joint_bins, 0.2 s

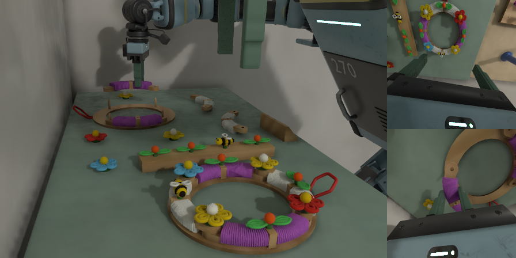R joints 126 52 -96 81 -88 87 -141, 592 -376 83, 1 0 -100, 18 98 0, 32. L joints 152 55 -98 109 112 -100 55, 462 276 255, 0 0 -100, 0 100 0, 110. Torso joints 322. Base. Camera 574 700 305, -14 -93 -33, -99 14 2

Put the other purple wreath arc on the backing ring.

127 128 128 128 127 127 125 1 128 128 128 128 128 128 128 255 128 128 128 128
